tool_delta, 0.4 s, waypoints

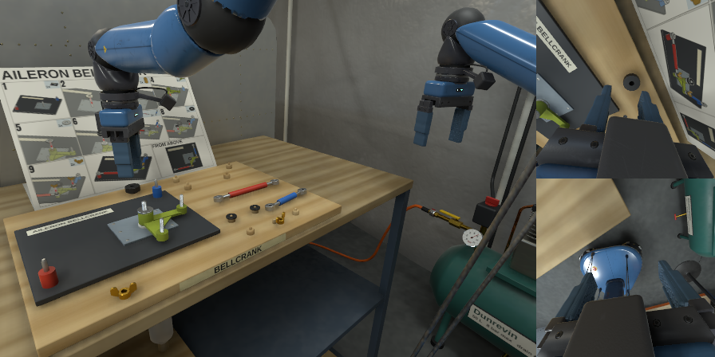R 386 177 706, 0 100 0, 94 0 35, 94. L -280 229 626, 0 100 -1, -5 1 100, 42. Camera 308, 1 37 93, 100 -2 0

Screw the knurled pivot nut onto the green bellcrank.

R500500500500500500500 L505509509499500490500
